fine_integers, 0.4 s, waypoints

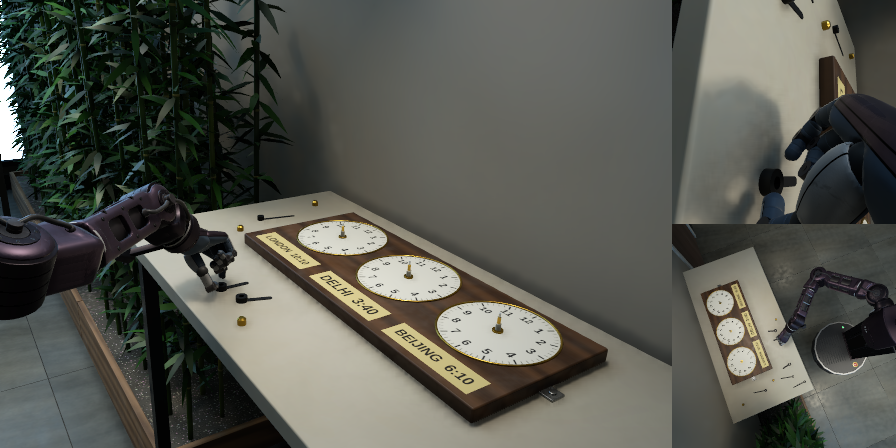R 558 -130 9, 42 -24 -88, 51 86 0, 17, tips 14 19 91, 14 60 92, 5 36 63, -8 34 55, -18 33 50. Base. Camera 333 -1038 474, 40 84 -36, 91 -42 3
55805,-12993,877,7020,25539,-1776,1700,1367,1856,9073,1392,6016,9181,493,3617,6258,-840,3352,5530,-1826,3306,4979,0,0,0

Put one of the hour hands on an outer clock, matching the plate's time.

56288,-13234,-55,7014,25536,-1783,1753,1371,1849,9074,1394,6010,9186,491,3609,6257,-845,3356,5511,-1809,3307,4975,0,0,0
